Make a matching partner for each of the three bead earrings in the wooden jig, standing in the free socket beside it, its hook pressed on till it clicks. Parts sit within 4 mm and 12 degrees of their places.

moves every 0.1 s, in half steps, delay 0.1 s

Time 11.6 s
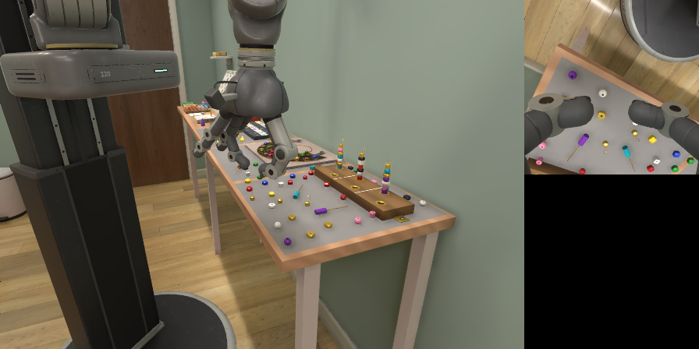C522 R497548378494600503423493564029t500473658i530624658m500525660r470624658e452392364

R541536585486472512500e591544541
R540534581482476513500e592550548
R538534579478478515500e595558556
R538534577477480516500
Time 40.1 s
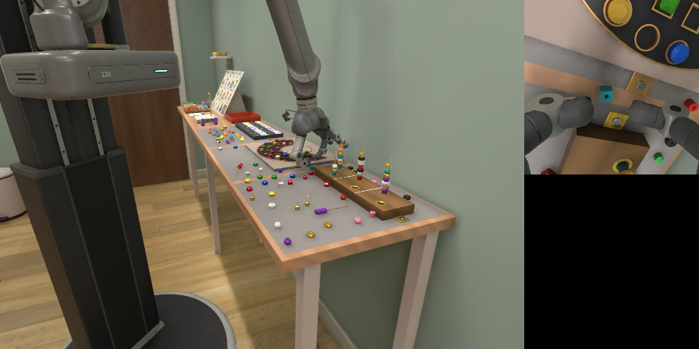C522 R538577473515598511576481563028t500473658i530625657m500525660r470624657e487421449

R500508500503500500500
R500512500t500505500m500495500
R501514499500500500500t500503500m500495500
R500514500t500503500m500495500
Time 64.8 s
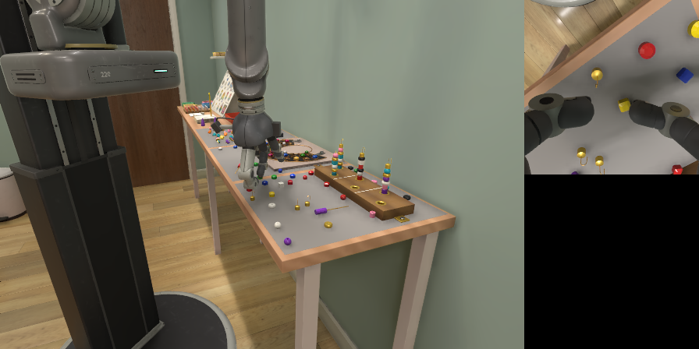C522 R495572422504599510531489594029t500473658i530623659m500525660r470621660e485404405

R490516496r500503497
R499508499
R500502500500500500500
hold
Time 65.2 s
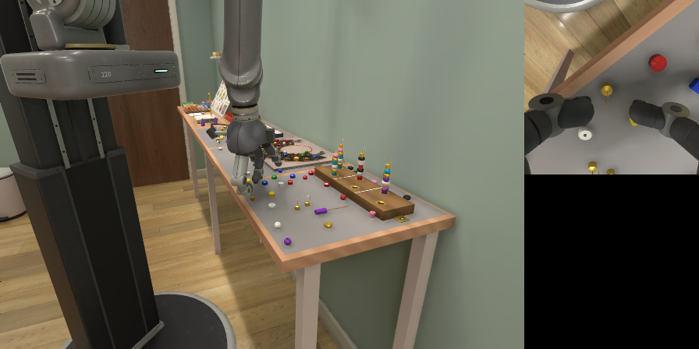C522 R492575421504599510534490593029t500473658i530623659m500525660r470624657e488407404

hold
R501512499t500505500i500502498m500495500
R501524499
R500530500m500495500
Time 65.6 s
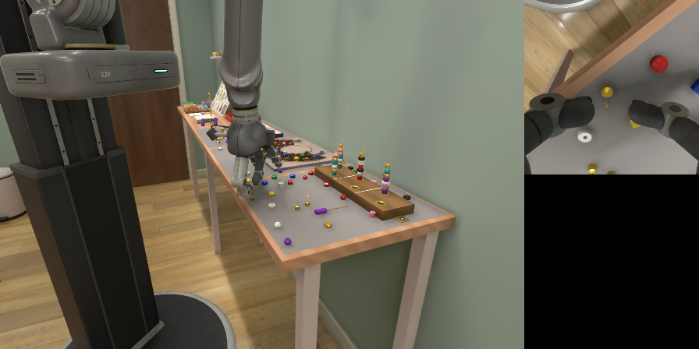C522 R492576421504599510534490593025t500475658i530623659m500523660r470624657e489409404

R500528500t500503500m500495500e521528492
R500520500t500503500m500495500e514522491
R500510500t500503500m500495500
Rt500504500m500495500
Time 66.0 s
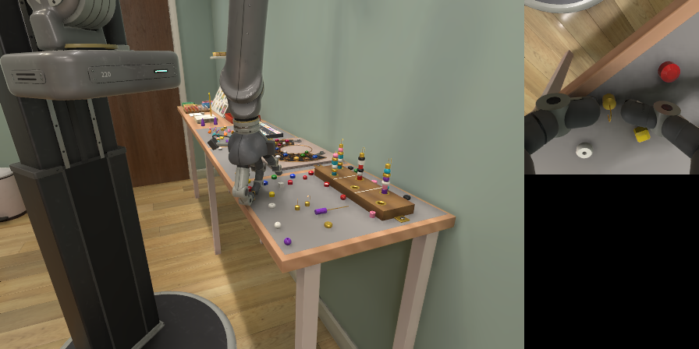C522 R492582421504599510534490593015t500478658i530622659m500517660r470624657e493415403

Rt500504500m500495500
R500500500t500504500m500495500
Rt500504500m500495500
Rt500505500m500495500
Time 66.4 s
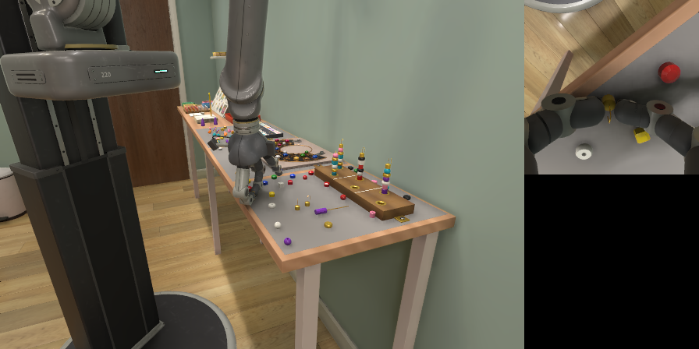C522 R493582421504599510534490593006t500482658i530622659m500512660r470624657e493415403

Rt500501500m500499500
R500498500t500501498i500502498m500497497r500499501
R500490500500502500500t500503497i500498501m500493496r500493506
R501476501500506500500i500494505m500493495
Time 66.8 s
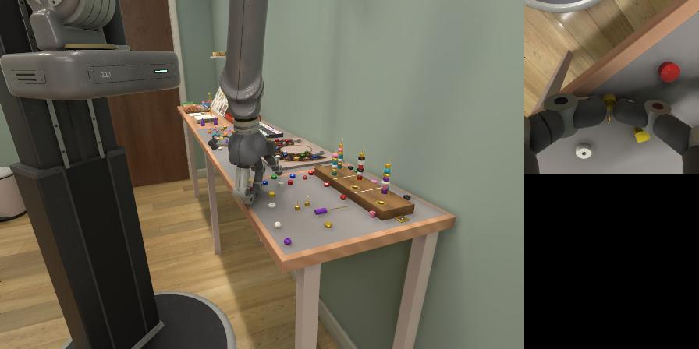C522 R493581421504599510534490593004t500483659i530622660m500511660r470624657e493415403

R516456509500512500500t500505497i500492506m500492496r500492506
R536440517500520500500i500493505r500492506
R557438526499524501500i500495503r500492506
R573444533499528501500i500499501r500492505
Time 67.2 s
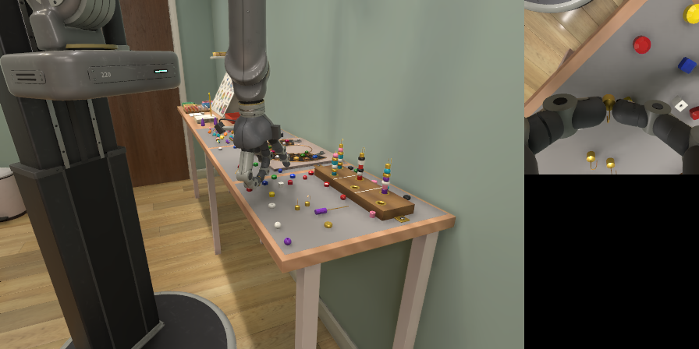C522 R498571424505599509545490589004t500483658i530608670m500511660r470614665e486406406

R580450537500528500500r500492505
R582454538500528500500i500503498r500492505
R582454538499528501500r500492505
R583454540499528501500r500492505
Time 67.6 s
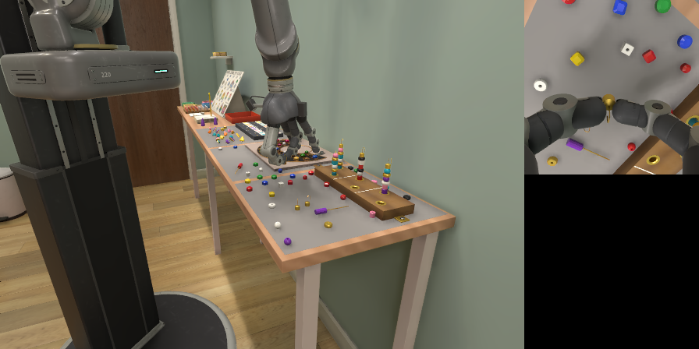C522 R516560432506600508563490577004t500483658i530607671m500511660r470605671e479398419

R586458540500528500500
R586462537500528500500
R586476537500528500500
R583490537499526499500e514532552
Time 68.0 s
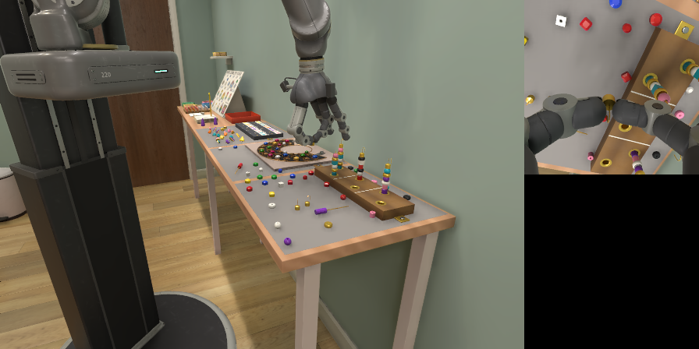C522 R535551440507600506579491561004t500483658i530605672m500511660r470598675e476399431

R566510529499522499500e521538545
R549522521500516500500e524538527
R531522510501510499500e520530513
R517514505
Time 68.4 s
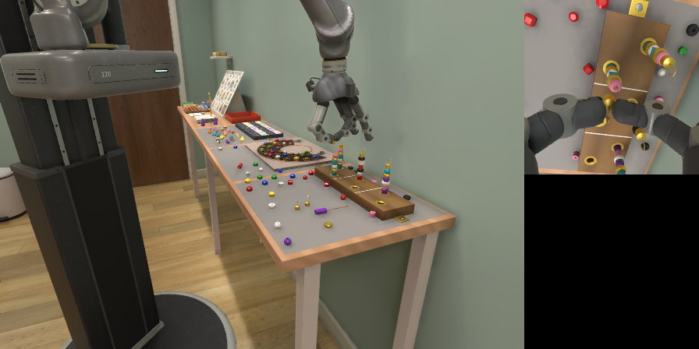C522 R548553446507600504587492548004t500483658i530605672m500511660r470598675e481407440

R506506503
R500502500
hold
hold
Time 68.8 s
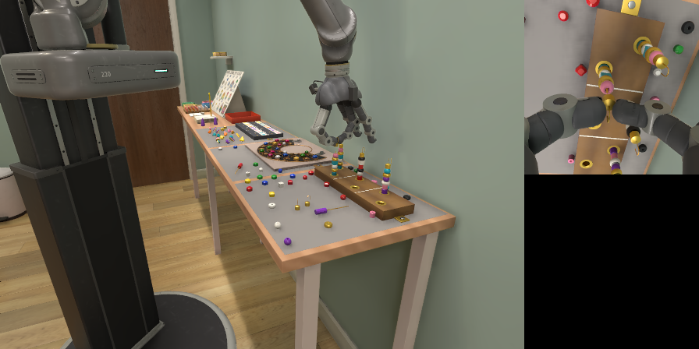C522 R550555446508600504587491548004t500483658i530605672m500511660r470598675e482409441

R500508500497500503500
R500516500496500504500
R500516500496500504500
R500512497
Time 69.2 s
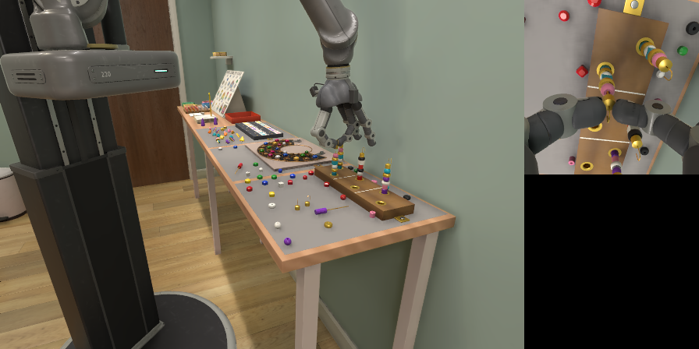C522 R550557446506600503588494548004t500483658i530605672m500511660r470598675e483411443

R501510499
R500510500
R500510500
R499508499
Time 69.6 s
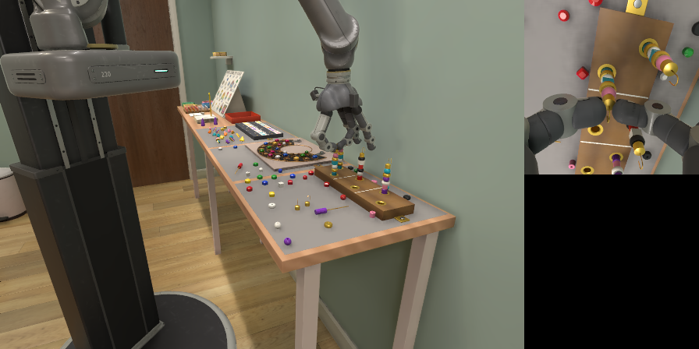C522 R550559446505600502588495548004t500483658i530605672m500511660r470598675e484413444

R499504499
hold
hold
R500498500
R500494500
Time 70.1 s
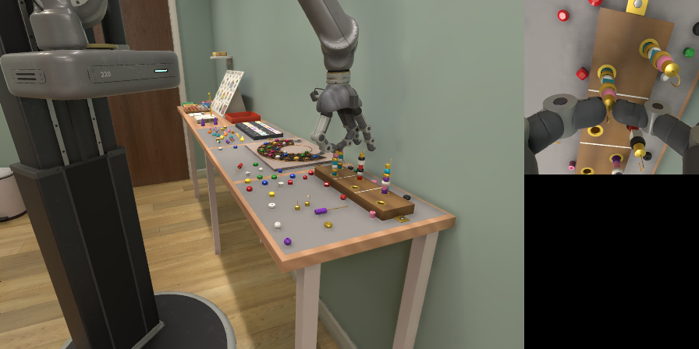C522 R550560446505600502588495548004t500483658i530605672m500511660r470598675e485414443

R500494500
R499496499
hold
hold
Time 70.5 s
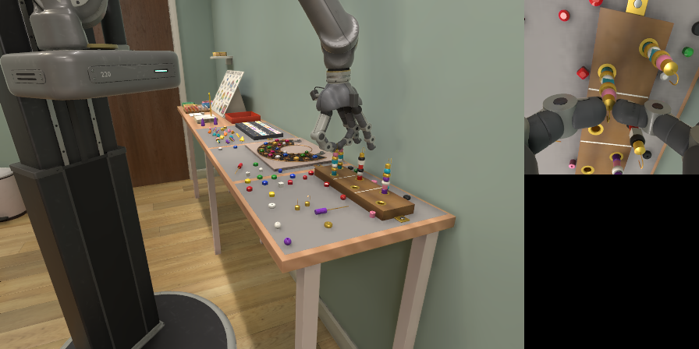C522 R550559446505600502588495548004t500483658i530605672m500511660r470598675e484413443

R500502500t500503498i500502499m500494496
R500504500t500501499i500501500m500498499
Rt500499500m500501500
Rt500498500m500502500
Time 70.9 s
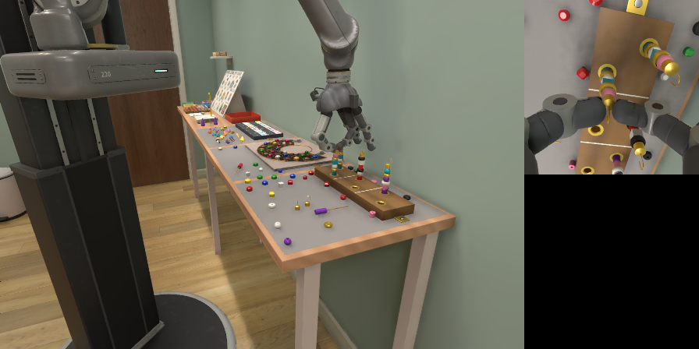C522 R550559446505600502588495548004t500483658i530606671m500511660r470598675e484413443

Rt500496500m500504500
R500498500t500492500i500506496m500510500r500509495
R499488501500494500500t500490500i500508495m500513500r500515491
R494478503499486499500t500493500i500513490r500519487
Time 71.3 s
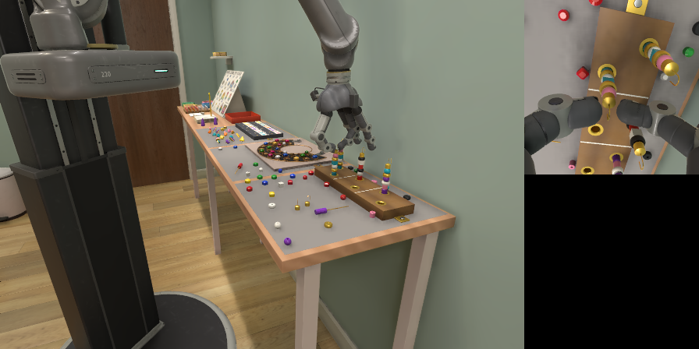C522 R550559446505600502587495548015t500478658i530607671m500517660r470602673e485413443

R478472509494468495500i500509494r500517487
R458472518493452490500r500512491
R443484526493444488500i500511491r500508494
R436500528493440488500r500504496
